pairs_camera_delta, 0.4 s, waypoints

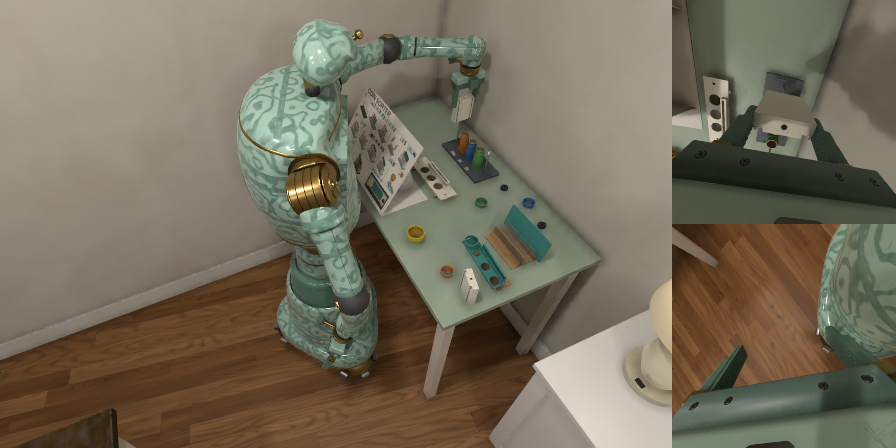R -22 449 1518, -33 64 69, 23 -66 72, 110. L 481 -461 1612, 8 64 77, 93 -32 17, 72. Base. Camera 1956, -8 -64 -77

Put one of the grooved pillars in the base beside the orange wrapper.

L: position x=+0 y=+10 z=+13 rotation rx=+0.1 ry=+0.1 rz=+0.0 grip=-10 | base forward=+0 left=+0 turn_left=+0.0
